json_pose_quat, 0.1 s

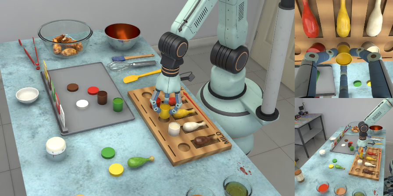R 309 124 73, 2 5 -100, 51 86 5, 34, tips 0 -25 146, 21 12 146, -23 13 146. Base. Camera 822 978 871, -36 -71 -61, -91 41 7
{"arm": {"position": [0.309, 0.124, 0.073], "rotation": [0.004, 0.265, 0.964, 0.025], "gripper": 0.034, "thumb": [0.000, -0.025, 0.146], "index": [0.021, 0.012, 0.146], "middle": [-0.023, 0.013, 0.146]}, "base": [0.000, 0.000, 0.000]}

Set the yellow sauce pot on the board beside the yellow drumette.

{"arm": {"position": [0.310, 0.125, 0.067], "gripper": 0.019, "thumb": [0.000, -0.016, 0.143], "index": [0.009, 0.005, 0.141], "middle": [-0.010, 0.006, 0.140]}}
